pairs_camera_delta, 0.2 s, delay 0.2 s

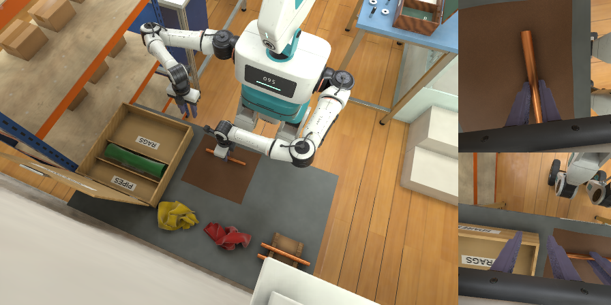R -181 -180 1216, 2 41 91, 92 34 -17, 49. L -16 20 1265, 2 40 91, 38 -85 37, 17. Base. Camera 1983, -2 -41 -91

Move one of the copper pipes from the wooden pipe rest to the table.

R: position x=+0 y=+0 z=+0 | L: position x=+0 y=+2 z=+4 grip=-17 | base forward=+0 left=+0 turn_left=+0.0
